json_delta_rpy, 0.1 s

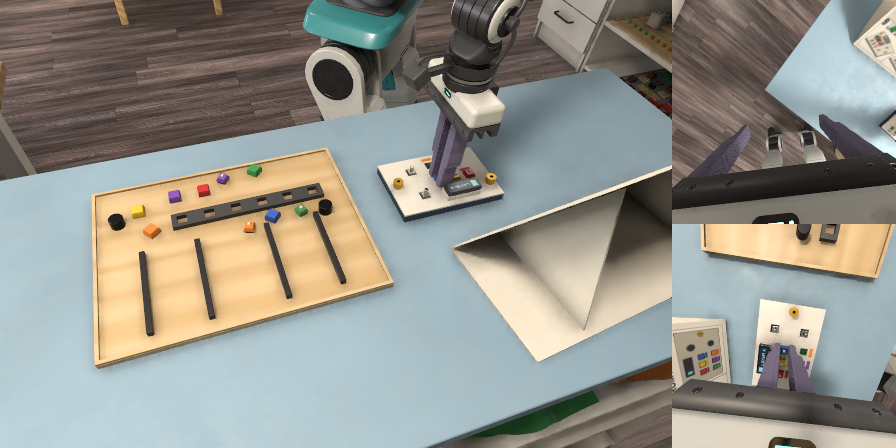R 277 -459 35, 0 0 -100, -68 73 0, 14. L 440 1 234, 0 0 -100, 0 -100 0, 128. Base. Camera 342 -1037 552, -25 60 -76, 91 41 3

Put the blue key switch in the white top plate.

{"right": {"position": {"x": 0.0, "y": 0.0, "z": 2.7}, "grip": 0.06}}
